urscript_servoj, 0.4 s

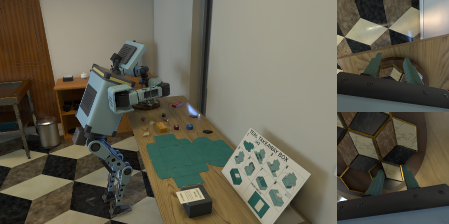R joints 118 2 -94 92 -88 86 -138, 428 71 40, -1 0 -100, 73 -68 0, 43. L joints 111 56 -78 106 90 -99 -81, 491 302 87, -1 1 -100, 76 -65 -1, 52. Torso joints 411. Base. Camera -517 -1827 880, 47 79 -40, 86 -51 0
servoj([2.0525, 0.0388, -1.6415, 1.6003, -1.5424, 1.5006, -2.4053]) # right
rq_move(156) # right
servoj([1.9460, 0.9795, -1.3683, 1.8485, 1.5637, -1.7227, -1.4123]) # left
rq_move(135) # left
set_torso([0.411])
set_base([0.000, 0.000, 0.0000])

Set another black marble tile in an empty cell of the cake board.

servoj([2.0868, 0.0783, -1.6092, 1.6170, -1.5072, 1.5343, -2.4114]) # right
rq_move(135) # right
servoj([1.9420, 0.9067, -1.3630, 1.8740, 1.5626, -1.7311, -1.3151]) # left
